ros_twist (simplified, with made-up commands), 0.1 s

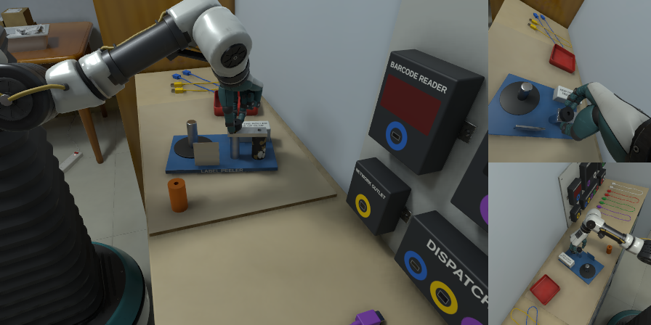R 556 -298 115, -1 0 -100, 65 76 -1, 33, tips 14 23 124, 24 71 125, 6 71 125, -10 42 56, -22 42 51. Base. Camera 311 -850 443, 36 73 -59, 90 -44 1

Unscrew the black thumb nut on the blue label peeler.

twist: {linear: {x: -0.001, y: -0.004, z: 0.003}, angular: {x: -0.03, y: -0.01, z: -2.13}}
gripper: {position: 0.033}
thumb: {thumb_x: 0.000, thumb_y: 0.000, thumb_z: 0.000}
index: {index_x: 0.000, index_y: 0.000, index_z: 0.000}
middle: {middle_x: 0.000, middle_y: 0.000, middle_z: 0.000}
ring: {ring_x: 0.001, ring_y: -0.016, ring_z: 0.044}
little: {little_x: -0.001, little_y: -0.003, little_z: 0.034}
cmd_vel: {linear: {x: 0.000, y: 0.000}, angular: {z: 0.00}}
